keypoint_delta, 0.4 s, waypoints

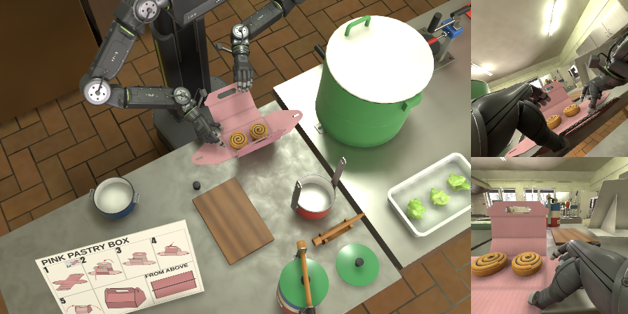R -68 1608 874, 72 69 -7, 12 -23 -96, 47, tips 17 -1 104, 12 81 105, 5 37 62, -8 34 55, -18 32 50. L -10 1551 1046, -11 67 -73, -24 70 68, 70, tips 13 2 104, 18 -81 106, 4 -80 105, -10 -81 102, -23 -80 90. Base. Camera 1628, -1 90 44, 100 1 0

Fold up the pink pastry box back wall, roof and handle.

R500488470488501533504508524t486495498i500500500m500500500r500500500l500500500 L463536508504494490500496500t500500500m500500500l500499500 B500500500
